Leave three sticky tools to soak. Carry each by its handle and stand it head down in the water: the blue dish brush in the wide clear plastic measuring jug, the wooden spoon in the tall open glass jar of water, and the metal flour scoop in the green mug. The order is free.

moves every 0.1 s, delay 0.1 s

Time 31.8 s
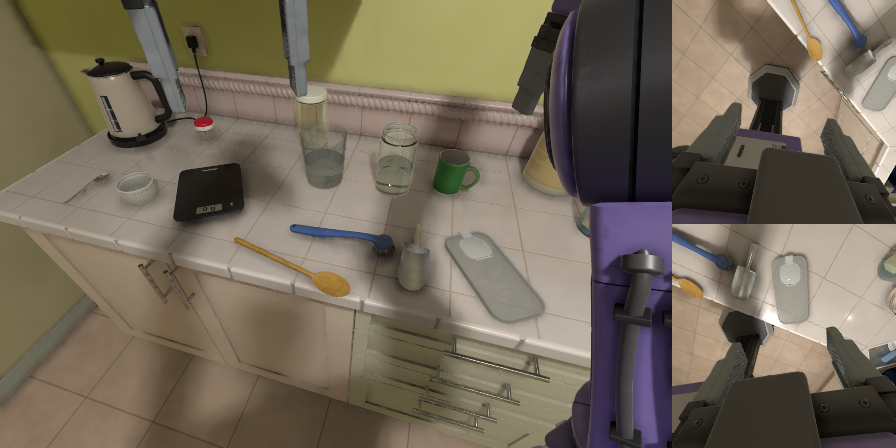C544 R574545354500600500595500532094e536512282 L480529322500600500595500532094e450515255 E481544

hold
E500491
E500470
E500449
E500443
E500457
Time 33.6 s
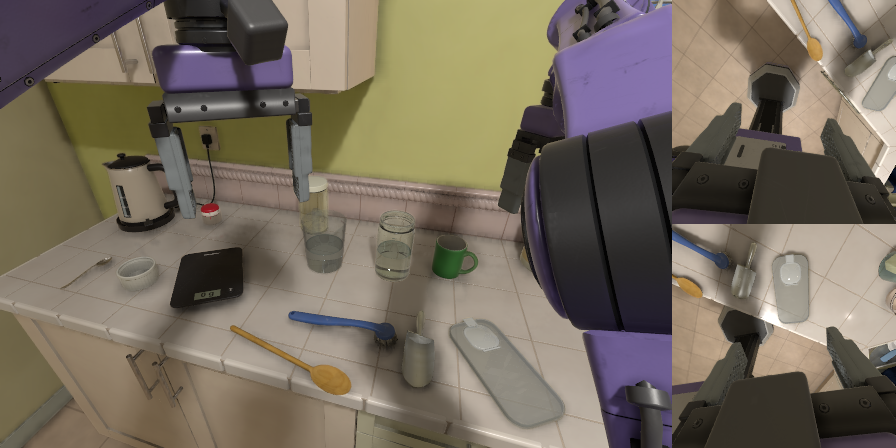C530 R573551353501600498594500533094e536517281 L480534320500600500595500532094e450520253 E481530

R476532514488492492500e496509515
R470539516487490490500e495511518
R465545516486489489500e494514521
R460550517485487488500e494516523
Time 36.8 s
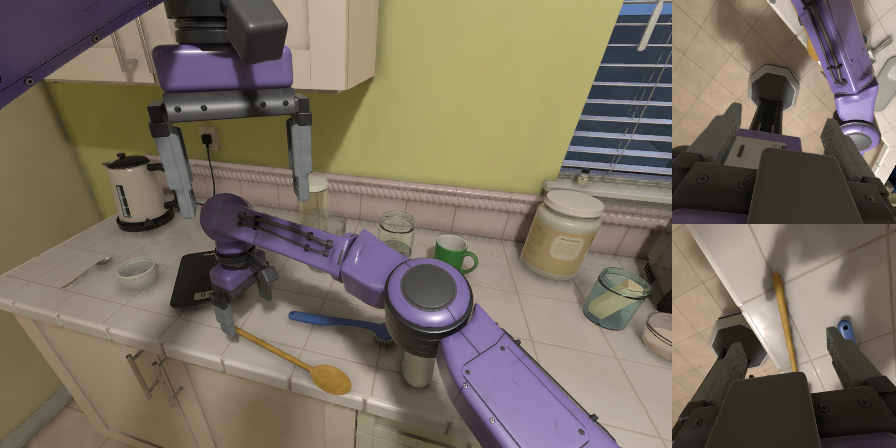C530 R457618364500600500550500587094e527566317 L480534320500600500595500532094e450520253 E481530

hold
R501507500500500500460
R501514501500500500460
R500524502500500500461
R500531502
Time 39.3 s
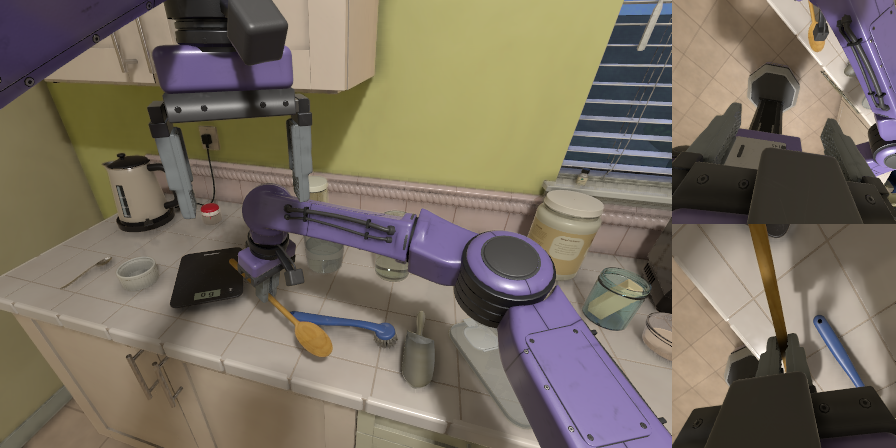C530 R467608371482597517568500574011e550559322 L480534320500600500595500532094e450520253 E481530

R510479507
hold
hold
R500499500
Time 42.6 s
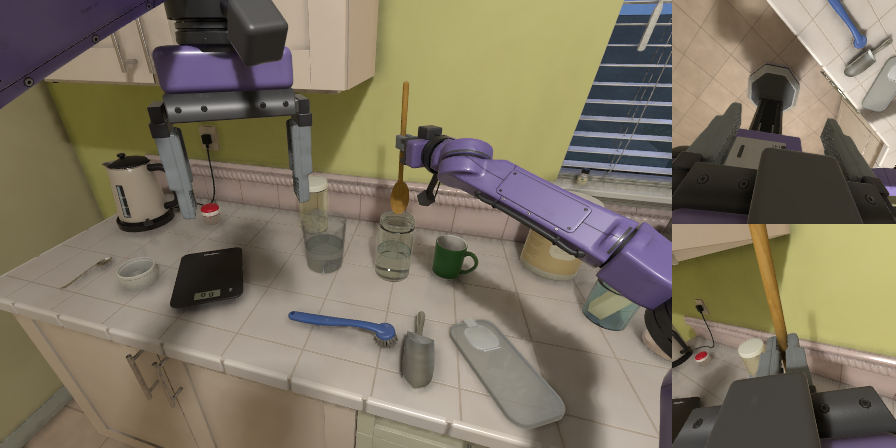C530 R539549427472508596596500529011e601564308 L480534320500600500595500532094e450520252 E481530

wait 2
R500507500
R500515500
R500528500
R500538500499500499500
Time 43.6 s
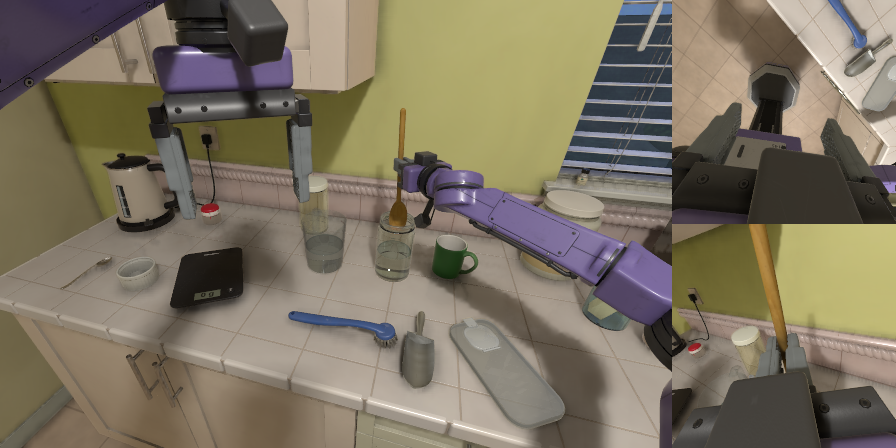C530 R539564428472510595596500528011e603569308 L480534320500600500595500532094e450520253 E481530

R499558500493500498500
R500553500493500498500
R500544500
R500534500496500499500
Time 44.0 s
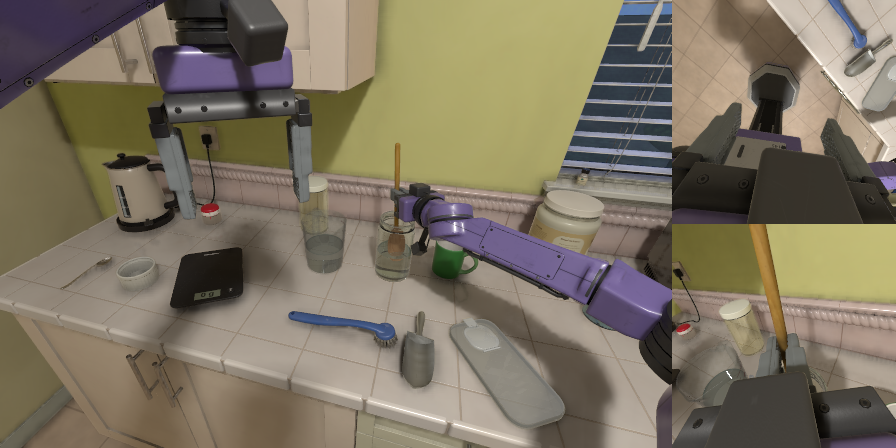C530 R539583428472518594596500528011e604573308 L480534320500600500595500532094e450520253 E481530

R500523500
R500514500
R500508499
hold
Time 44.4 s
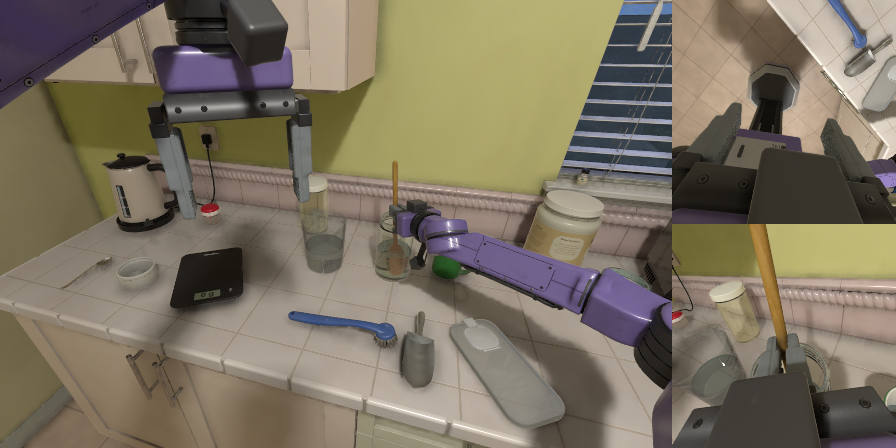C530 R539593428472521594596500528011e603576309 L480534320500600500595500532094e450520252 E481530

hold
R500501500
hold
hold
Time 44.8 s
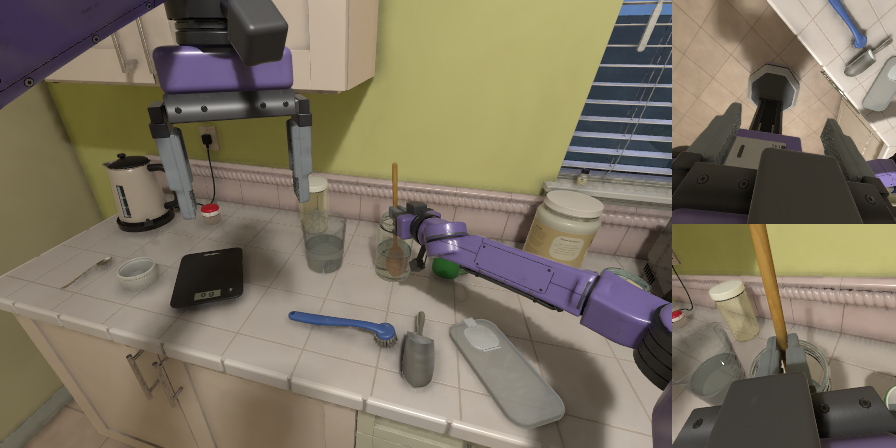C530 R539593428472521594596500528011e603576309 L480534320500600500595500532094e450520253 E481530

R500501500500500500518
hold
hold
hold
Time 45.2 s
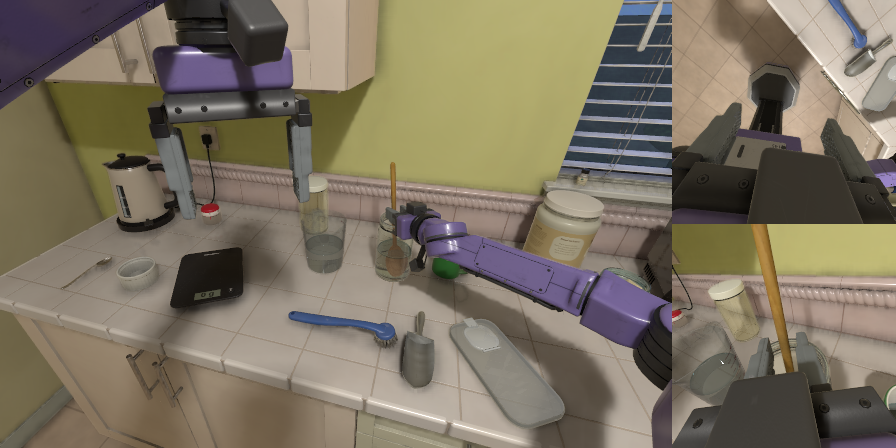C530 R539594428472521594596500528029e603576309 L480534320500600500595500532094e450520253 E481530

R500498496
R502495491
R505491482499500500500
R508487473498500500500
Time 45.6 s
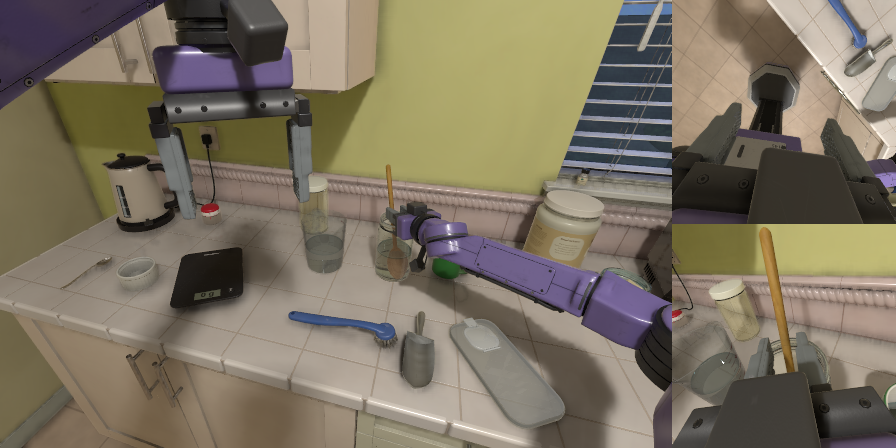C530 R539593427472521594596500528029e604576308 L480534320500600500595500532094e450520252 E481530

R511486466495501500500
R512487460491503500500
R512491459484505500503
R511498460478506499500
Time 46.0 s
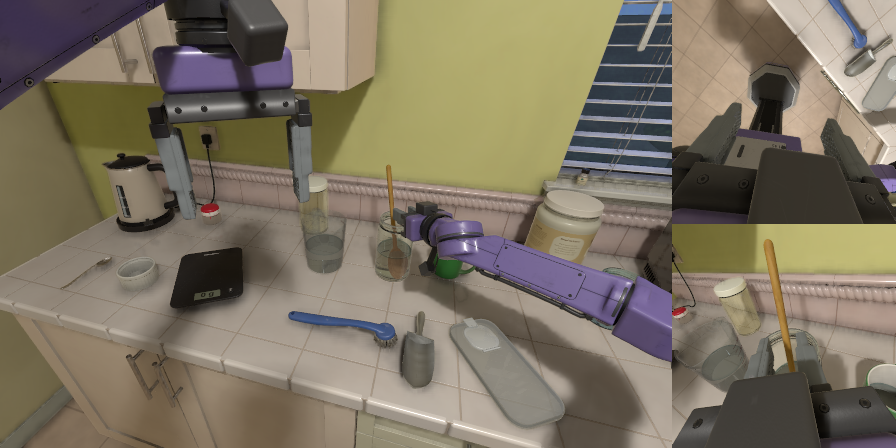C530 R542590419473524593596501527029e611575302 L480534320500600500595500532094e450520253 E481530

R510506462473507499503e506495492
R508512464469508499500
R507517465467508499500
R506520465467509499500
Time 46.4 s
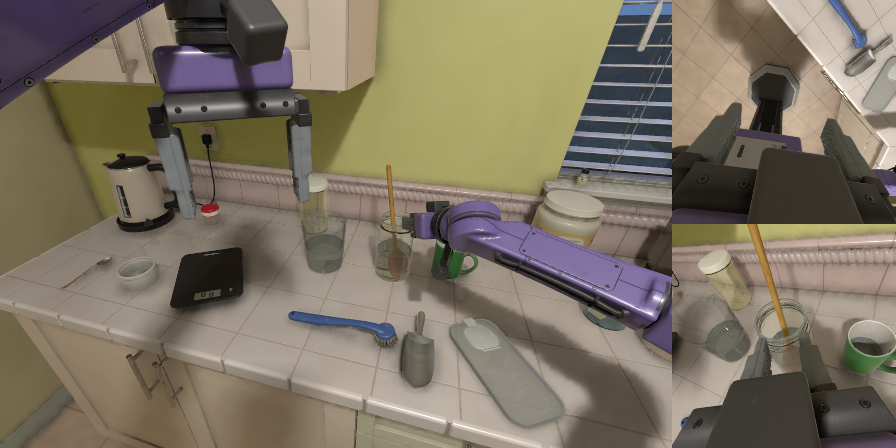C530 R545589406480545587598506519035e614573298 L480534320500600500595500532094e450520253 E481530

R505524466467509499505
R504526467467509499500
R503529469466509500500
R503531471466509500500
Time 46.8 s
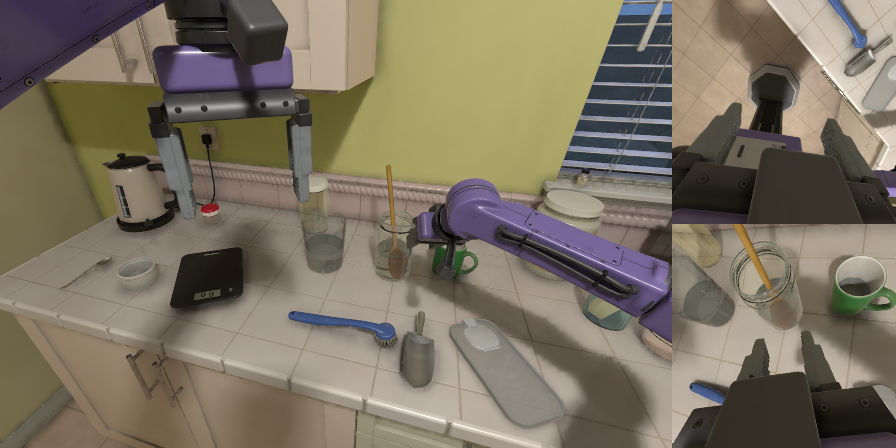C530 R548597394489576564599511505040e612570300 L480534320500600500595500532094e450520253 E481530

R503532472466510500505
R502533474467510499500
R501533475467509499500e479496518
R501534477467509499500e477498519
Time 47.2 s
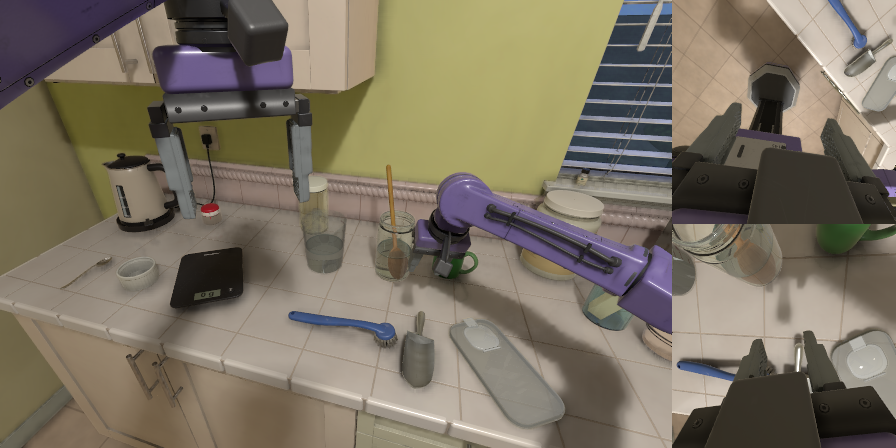C530 R549606386493593537599511492045e607567304 L480534320500600500595500532094e450520253 E481530

R500533480469508499504e477500518
R500532483473508499500e478502517
R499527487479506500500e482504514
R500523490484505500500
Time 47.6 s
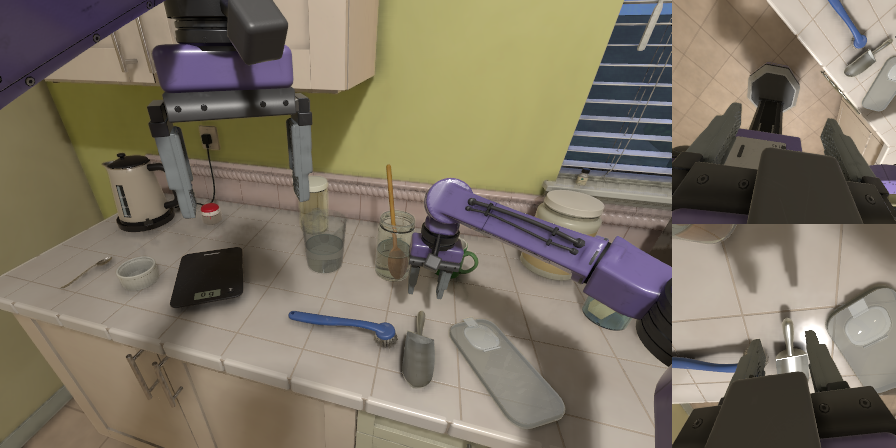C530 R549618378496600498597504478049e600566310 L480534320500600500595500532094e450520253 E481530

R500516493490503500500
hold
hold
R499501500499500500500
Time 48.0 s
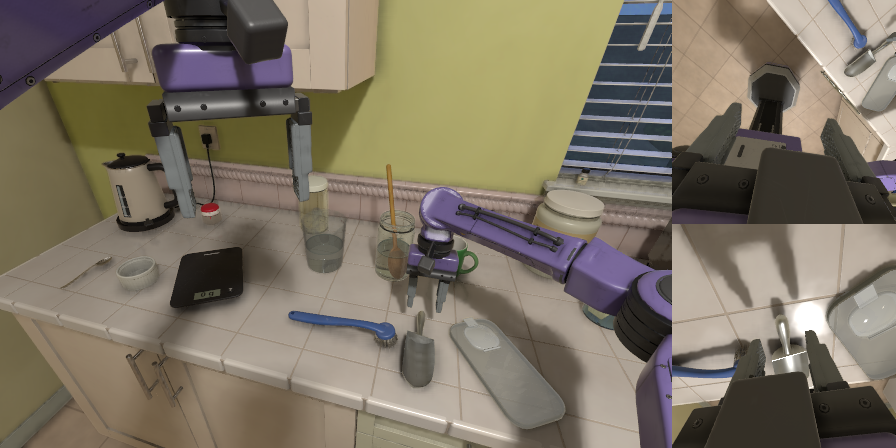C530 R549625375495599484596500473049e596567313 L480534320500600500595500532094e451520253 E481530

hold
hold
R500500500
R500501499
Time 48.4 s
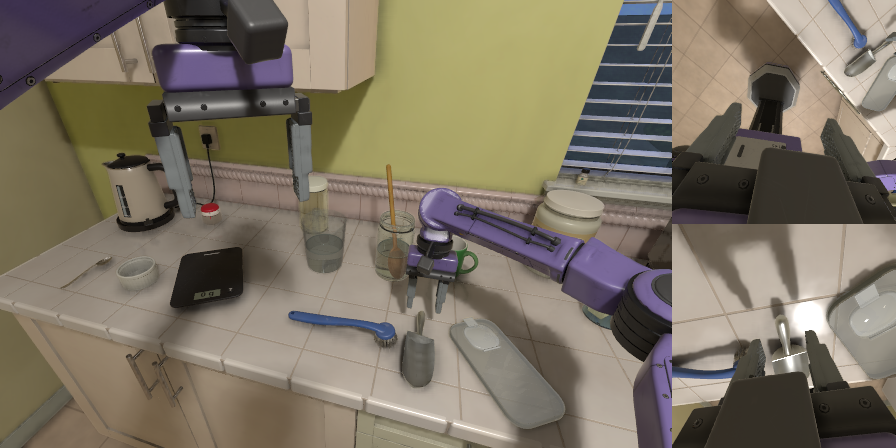C530 R549625375495598483596500473049e595568313 L480534320500600500595500532094e450520253 E481530

R500505499
R500510499
R500518499
R500523499
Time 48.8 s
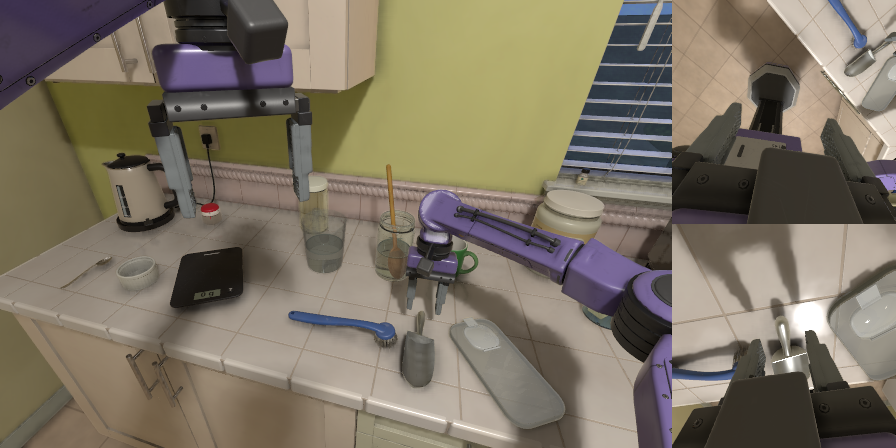C530 R549626375495598483596500473049e596568313 L480534320500600500595500532094e450520253 E481530

R499525499
R499524498
R499519499
R499513499
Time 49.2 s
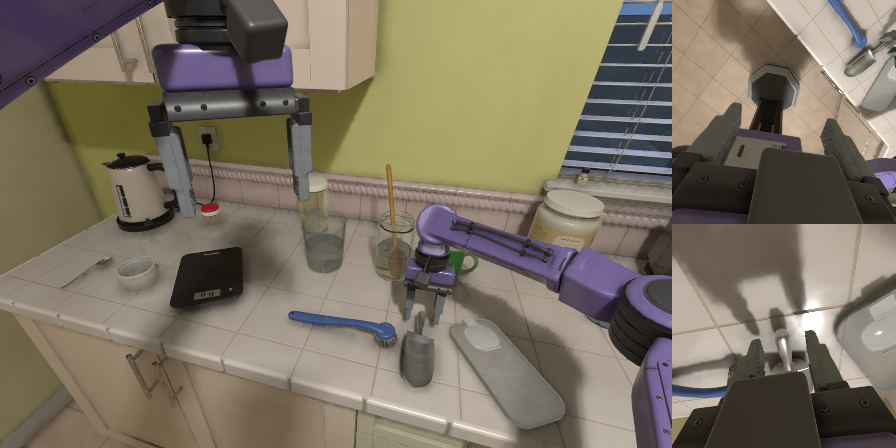C530 R549634375496598483596500473049e596570314 L480534320500600500595500532094e450520253 E481530

hold
R500503499
hold
R500500500500500500460
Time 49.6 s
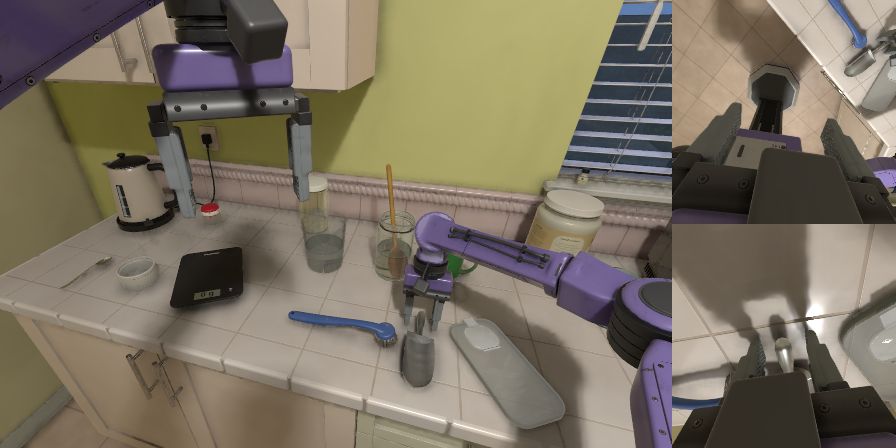C530 R548637375495598483596500473049e596571314 L480534320500600500595500532094e451520253 E481530

R500500500500500500460
R500500500500500500460
R500500500500500500482
R500498500501500500500
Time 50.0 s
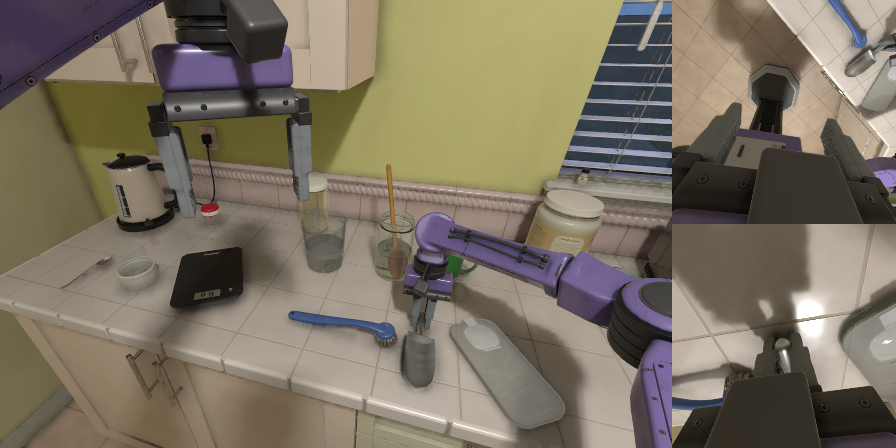C530 R548637375495598483596500473017e596571314 L480534320500600500595500532094e451520253 E481530

R501492500503501499500e505500497
R502484501507502498500e510498493
R505471504512503497500
R508461506516503495500
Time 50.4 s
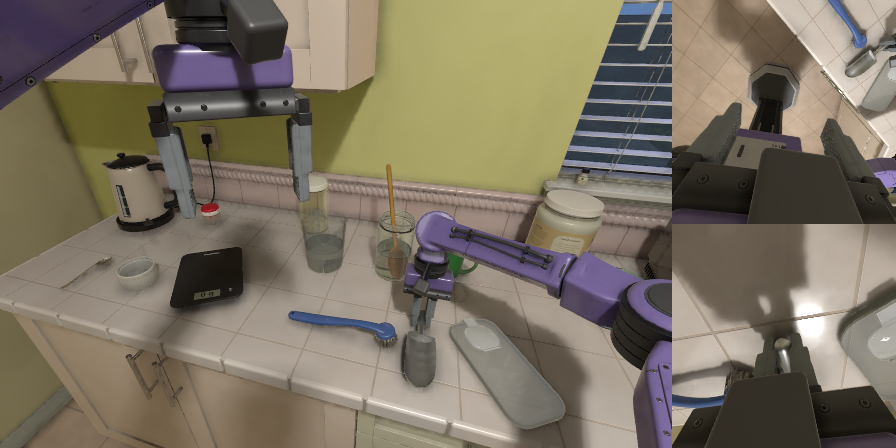C530 R549636375496599486596500473017e597571313 L480534320500600500595500532094e450520253 E481530

R510454509518503494500
R511453510518503494500
R510459511516503495500
R508469510513503496500
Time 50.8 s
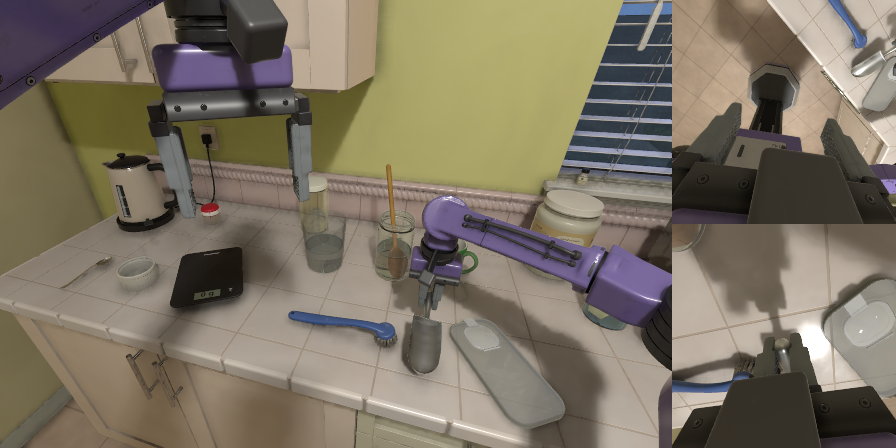C530 R551624377501600503595500470017e602567308 L480534320500600500595500532094e450520253 E481530

R506481507508502497500
R503491503
hold
hold
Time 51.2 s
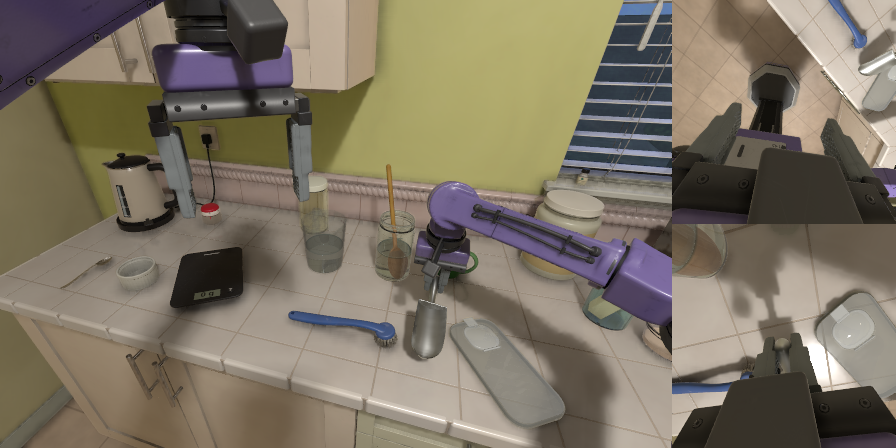C530 R554614380506598517594500467017e604565306 L480534320500600500595500532094e450520253 E481530

hold
R502493503504500499500
R506484508508501498500e503501498
R511472515513502495500e504499496
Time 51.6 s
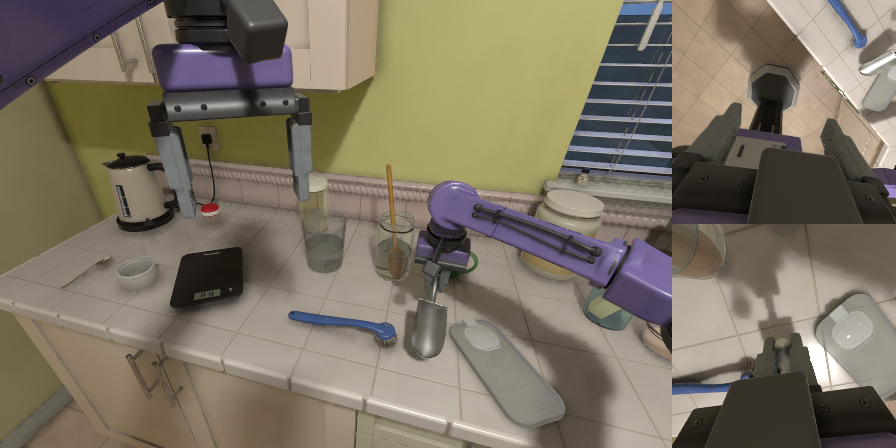C530 R554614380506598517594500467017e604565306 L480534320500600500595500532094e450520253 E481530

R515462522518503493500
R520452529524504491500
R523445535528504489500
R525444540531505488500
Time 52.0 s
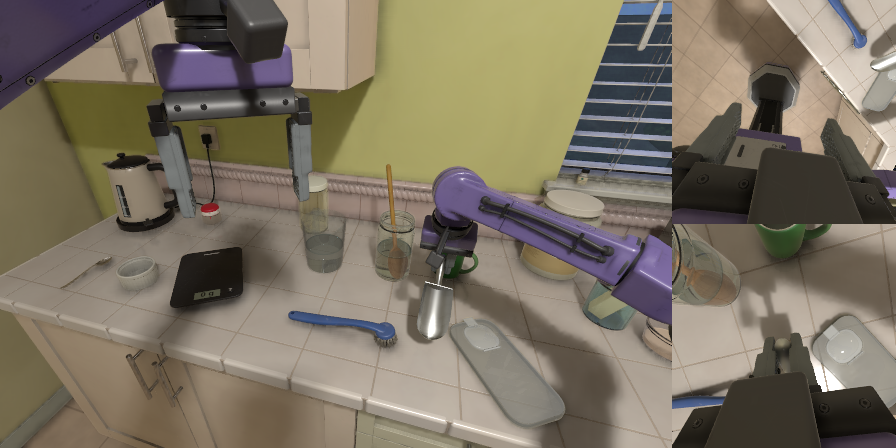C530 R558603386513593534593500464017e605564304 L480534320500600500595500532094e450520253 E481530

R526446543532505487500
R526450545533505486500e499499501
R526455547533505485500e497502504
R526461550533506484500
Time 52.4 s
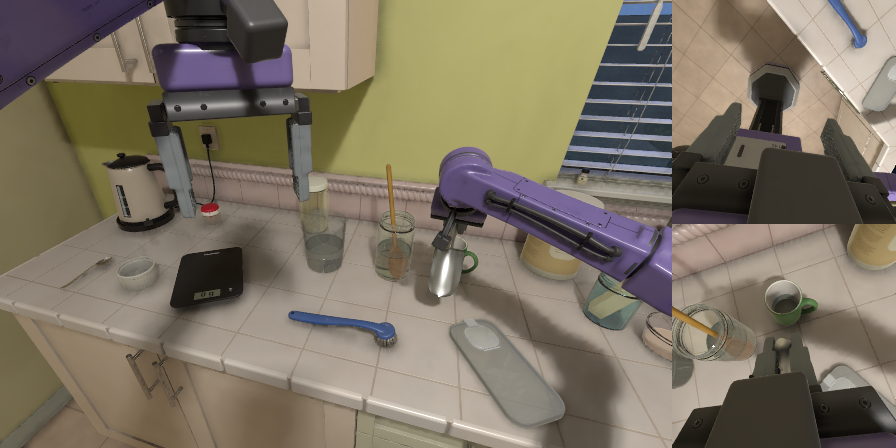C530 R567586400528573562591500459017e606562304 L480534320500600500595500532094e451520253 E481530

R525468551532506484500
R523476549530505485500
R520483546526504486500
R516490538521503488500
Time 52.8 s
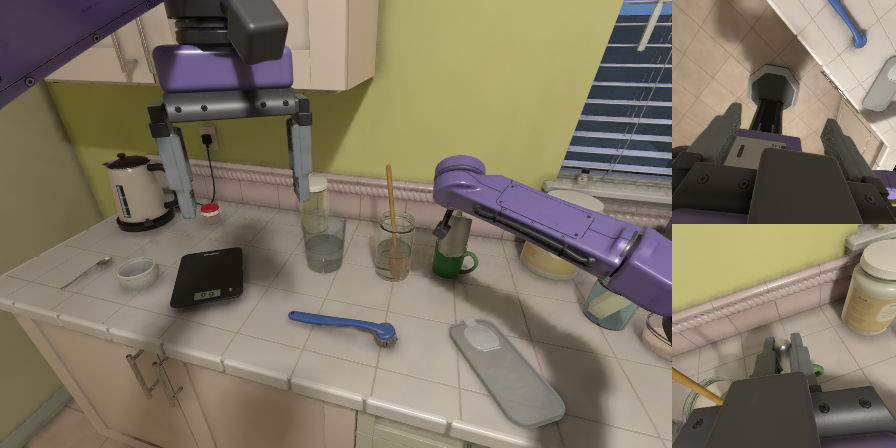C530 R575575414542546579588500453017e603562306 L480534320500600500595500532094e450520253 E481530

R511494529516503491500
R506498517510502494500
hold
hold
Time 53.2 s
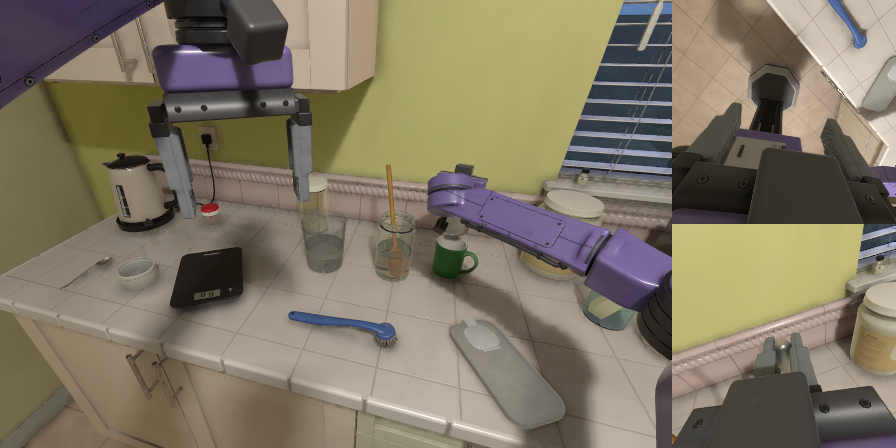C530 R580572426549521584586500449017e599563310 L480534320500600500595500532094e450520252 E481530

R500500500
hold
hold
R500504500
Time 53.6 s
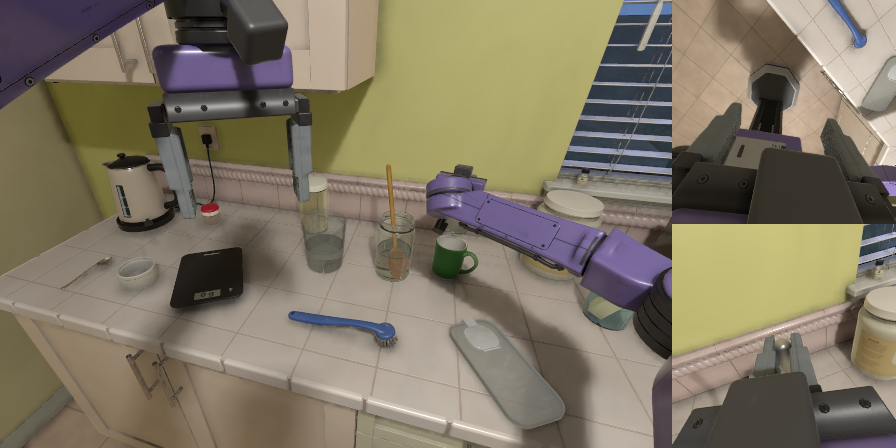C530 R580572427550517585586500449017e598563310 L480534320500600500595500532094e450520253 E481530

R500509500
R500516500
R500521499501500500500
R499527499
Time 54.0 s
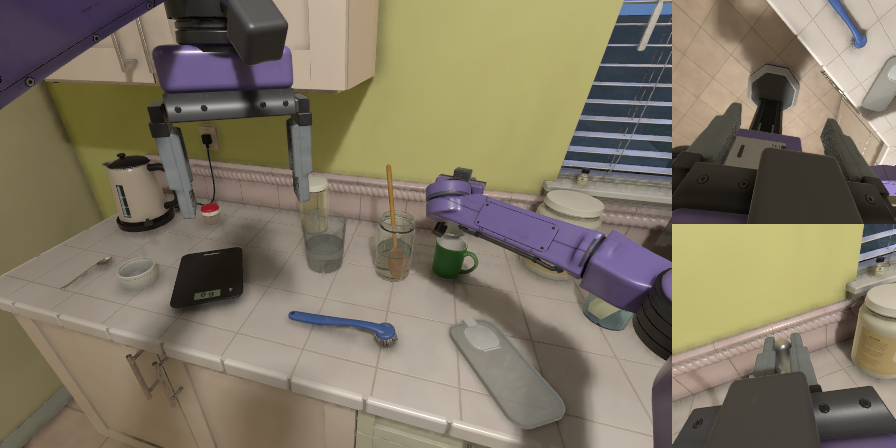C530 R580574427550518585586500449017e599564310 L480534320500600500595500532094e450520253 E481530

R499532498502500499500
R499535498502500498500e502514502
R499534497503500498500
R499533497503500498500
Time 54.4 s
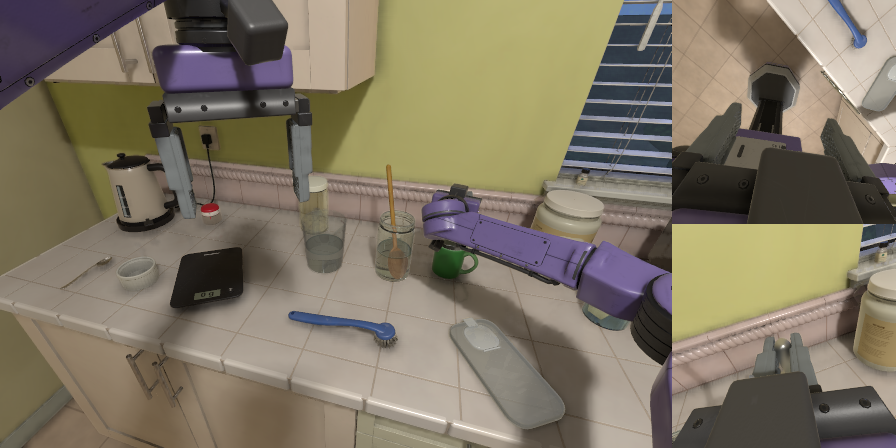C530 R580584427550516585586500449017e599567311 L480534320500600500595500532094e450520253 E481530

R499529498503500498500
R498525498
R498519499502500499500
R499514499
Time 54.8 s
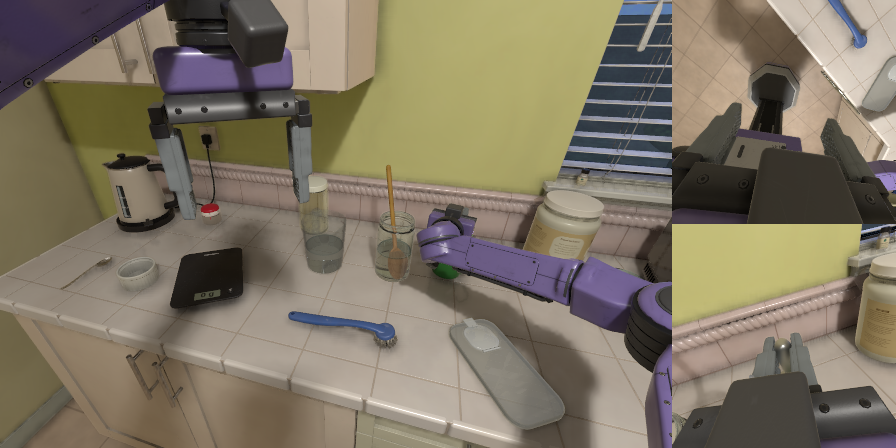C530 R580594426551512585586500449017e599571312 L480534320500600500595500532094e450520252 E481530

R500510499
hold
hold
hold
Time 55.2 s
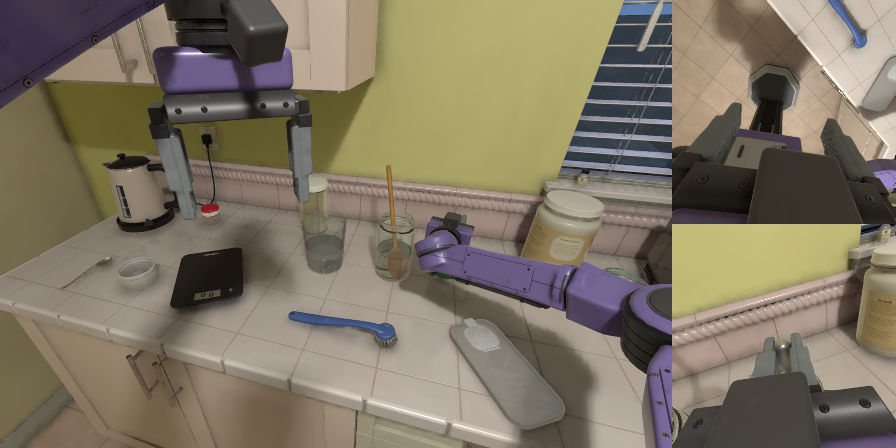C530 R580598426551511585586500449017e598572312 L480534320500600500595500532094e450520252 E481530

hold
R499499500500500500533
hold
hold
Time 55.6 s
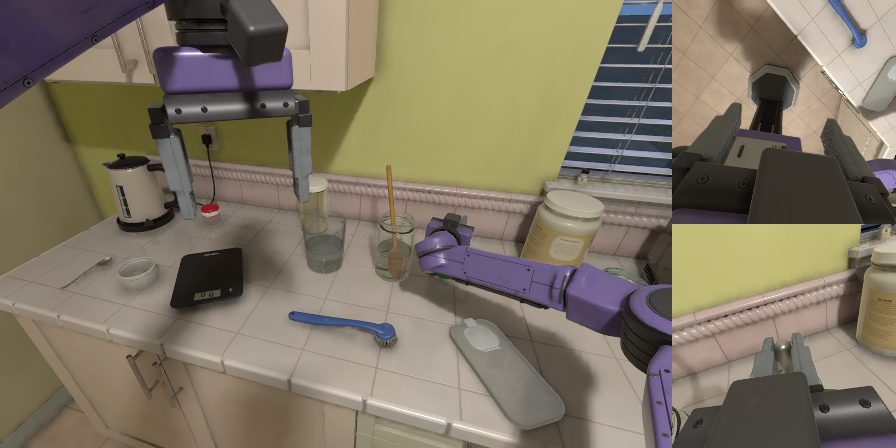C530 R580598426551511585586500449035e598572312 L480534320500600500595500532094e450520252 E481530

R500500500
R500500499
R496499493
R492498486
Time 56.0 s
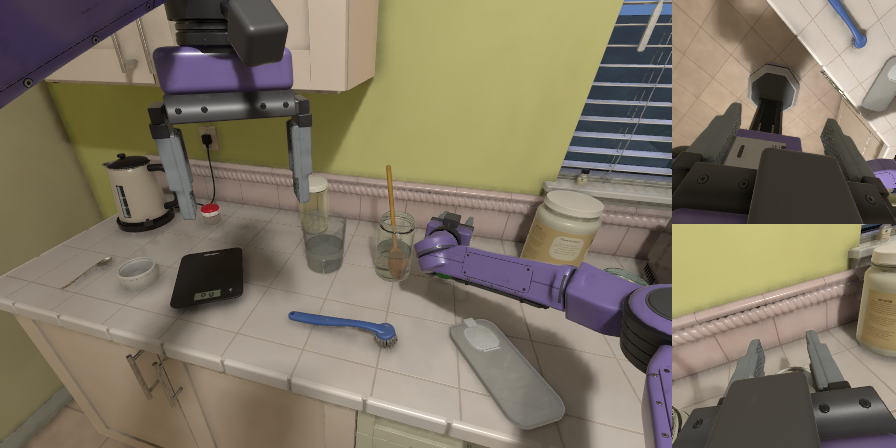C530 R580598426551511585586500449050e598572312 L480534320500600500595500532094e450520252 E481530

R486497477499499499500
R482497471497497498500
R476497467493494497500
R473497466489491496500
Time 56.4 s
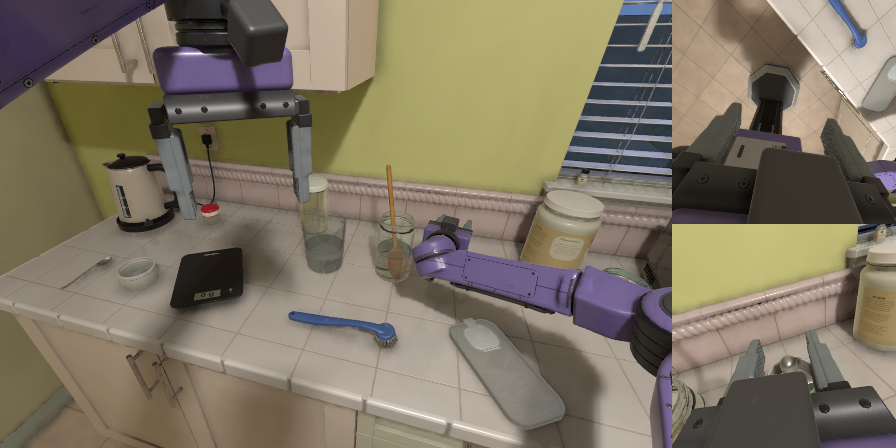C530 R577598421550511586586499449050e601572310 L480534320500600500595500532094e450520252 E481530

R469499468483487494500
R466500472479484492500
R461502475476482490500
R457503477475480490503e502492496
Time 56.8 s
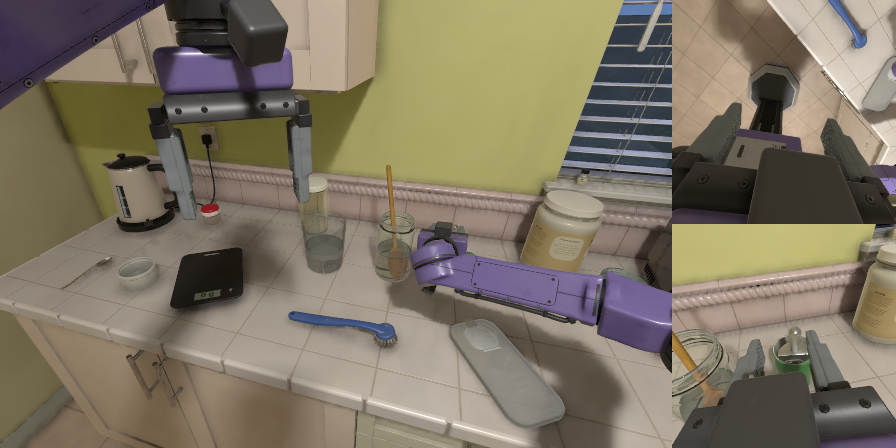C530 R568597411542520589591489460050e606570306 L480534320500600500595500532094e450520253 E481530

R452505478474479490500e496491501
R448505479474479490500e490489506
R444506479474479490500
R442507479474479490500
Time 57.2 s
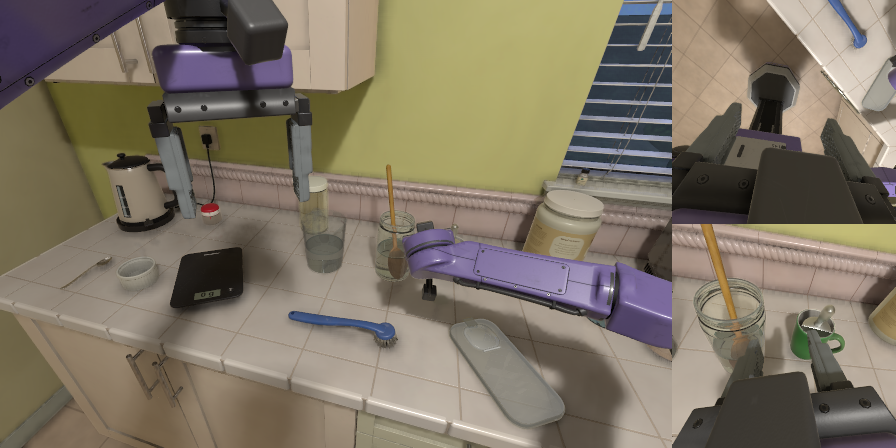C530 R552598403524545586595469490053e606567305 L480534320500600500595500532094e450520253 E481530

R440508479473480490500
R439509479473480490500e465482519
R438510479473480490500e459485521
R438512480473479490500
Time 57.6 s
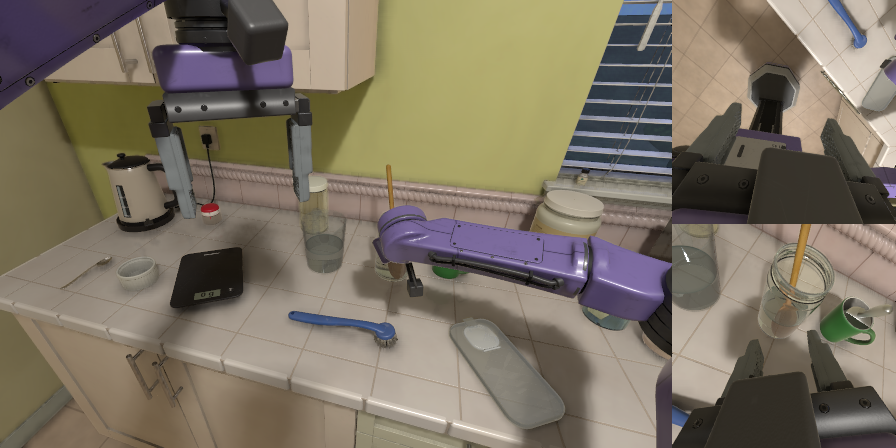C530 R535601397513564576590461518053e597561310 L480534320500600500595500532094e450520253 E481530

R439513480474479491500
R441514481474479491500
R444515481474480491500e445499518
R447517482474480490503e441505517
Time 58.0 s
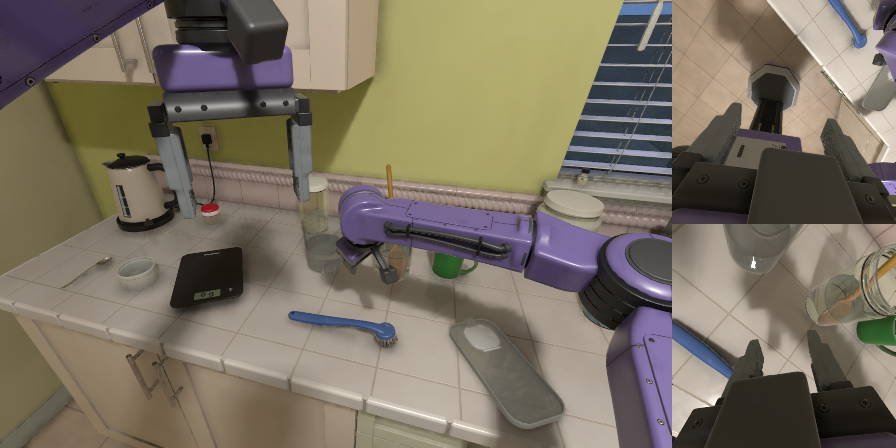C530 R513605390505585553576462553053e582557317 L480534320500600500595500532094e450520253 E481530

R451519483474480490500
R455522484474479490500
R461524485474480491500
R467526486475480491500
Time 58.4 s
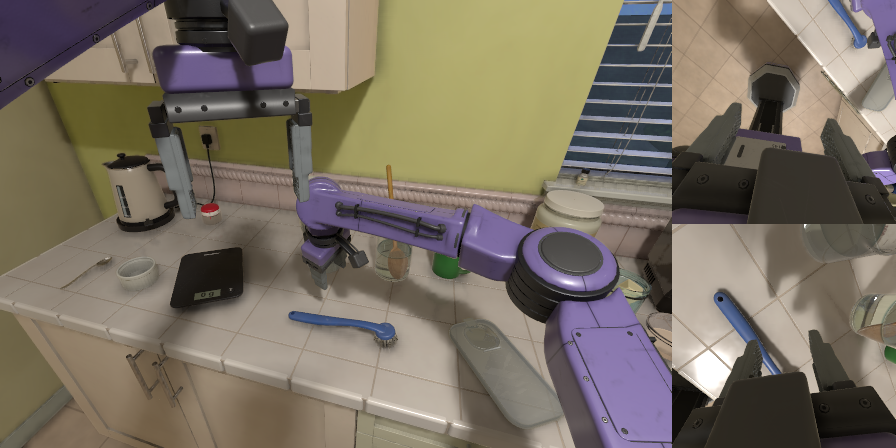C530 R497611385507596527557474578056e562559322 L480534320500600500595500532094e450520253 E481530

R474527488477482492500
R481527490481485493500
R487525492486489495500
R492521495491493497500
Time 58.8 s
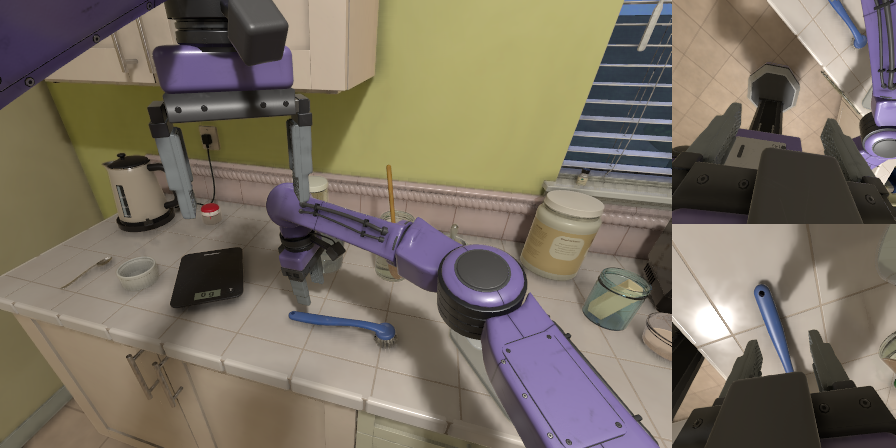C530 R487620380513599502537493593056e542566322 L480534320500600500595500532094e451520253 E481530

R496514497495496498500
hold
hold
hold
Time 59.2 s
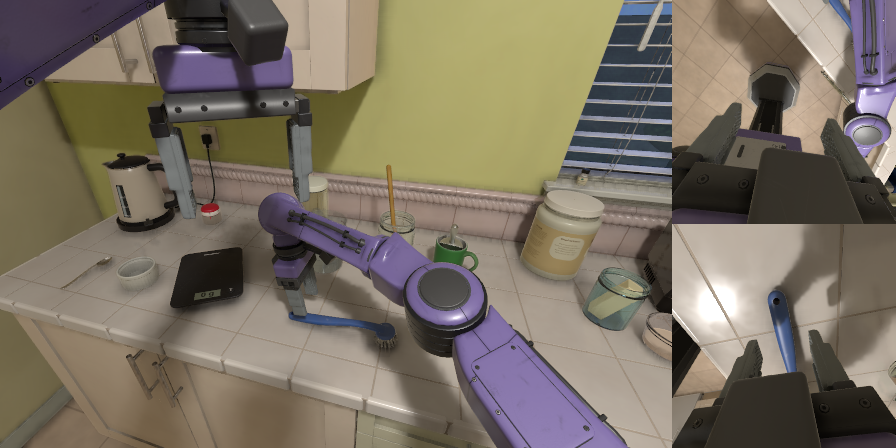C530 R485625379516599495531500595056e534571321 L480534320500600500595500532094e451520253 E481530

hold
R500505500
R501511500
R501518500
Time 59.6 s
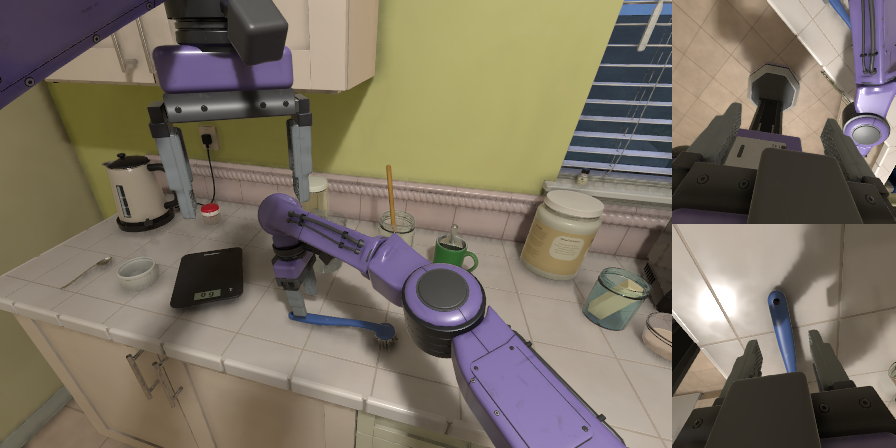C530 R485626379517598495531500595056e534571321 L480534320500600500595500532094e450520253 E481530

R501523500e504512502
R501525499e504513503
R501524499e503513503
R501519499
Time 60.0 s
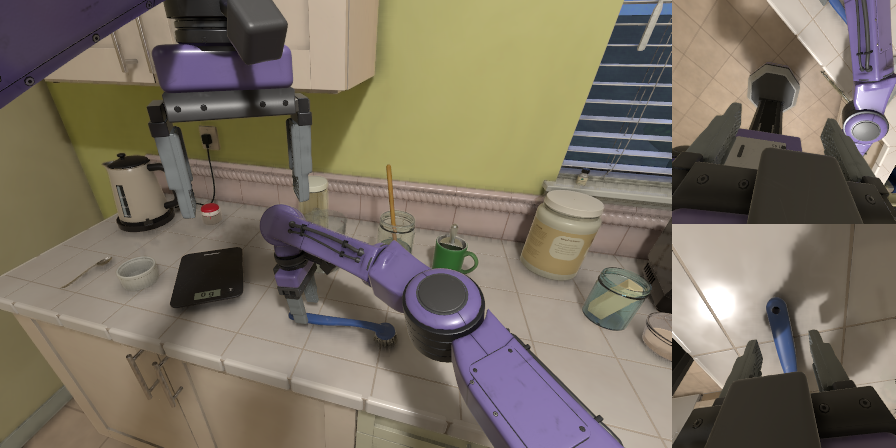C530 R485632379517598495531500595056e535574322 L480534320500600500595500532094e451520253 E481530

R501513500500500500460
R501507500500500500460
R501503500500500500460
R500501500500500500490
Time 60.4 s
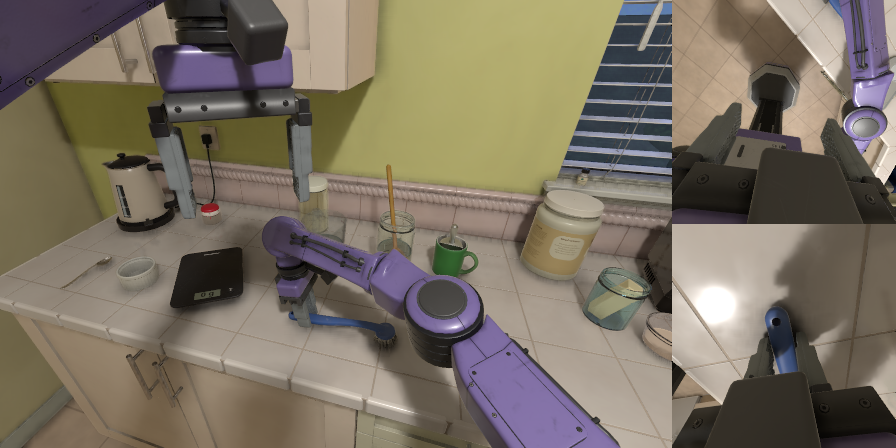C530 R486637379517598495531500595024e535577322 L480534320500600500595500532094e450520253 E481530

R500500499500500501490
R500493498501501503490 L500500500
R501483496502502505500
R502468495503504509500
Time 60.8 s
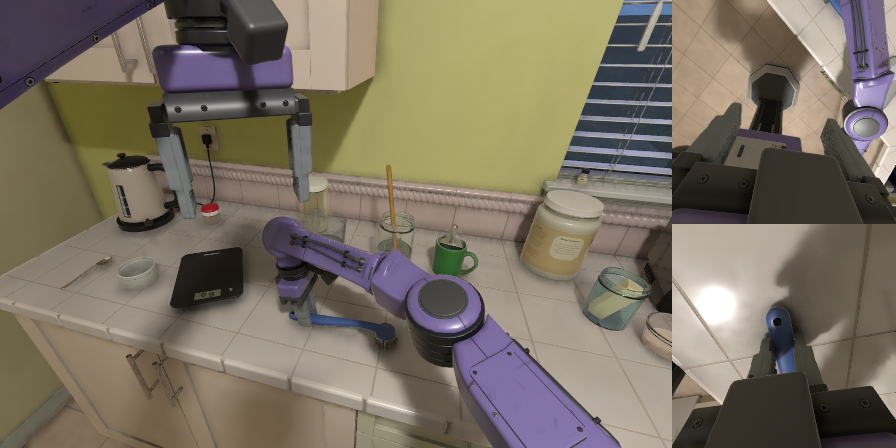C530 R486637379516599495531500595024e536576322 L480534320500600500595500532094e451520253 E481530

R504455493504505513500
R505442494506508517500e553471503
R506435496508510519500e556472499
R507435500508510519500e551475495
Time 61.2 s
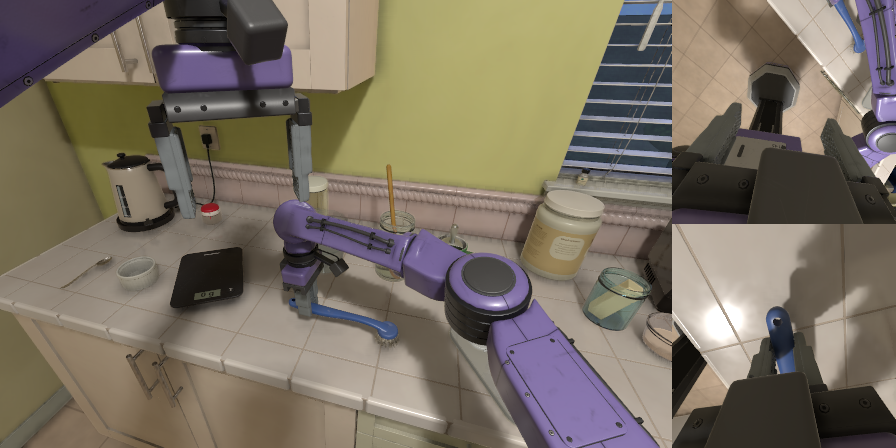C530 R486625377503600499536499593024e550568324 L480534320500600500595500532094e450520253 E481530

R508440502508510518500e543480494
R507451504506508515500
R505464504505507511500
R503478503503504507500
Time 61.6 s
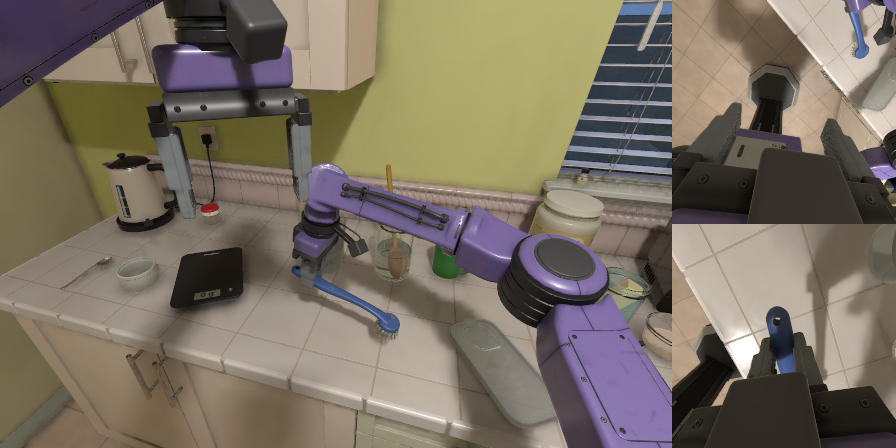C530 R489605377483598510547499588024e565561322 L480534320500600500595500532094e450520253 E481530

hold
hold
hold
hold
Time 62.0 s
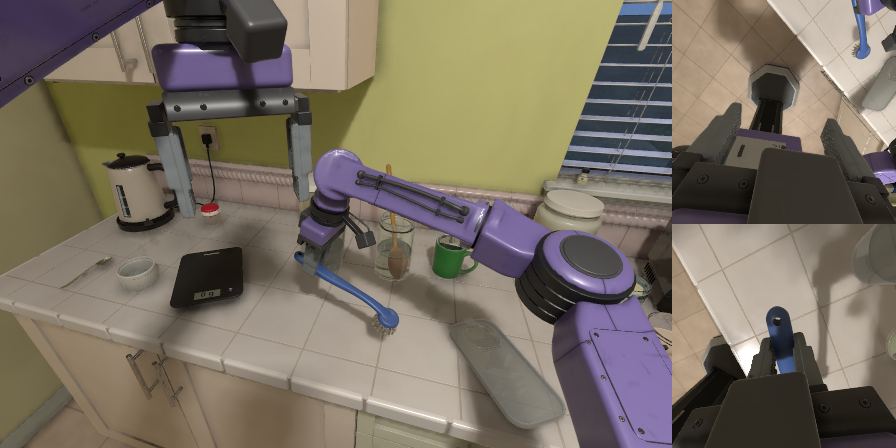C530 R490600378477597513550500587024e569559321 L480534320500600500595500532094e450520253 E481530

R502492501501502502500
R504483504503504505500
R508470507506507510500
R511459510510509513500e528495492
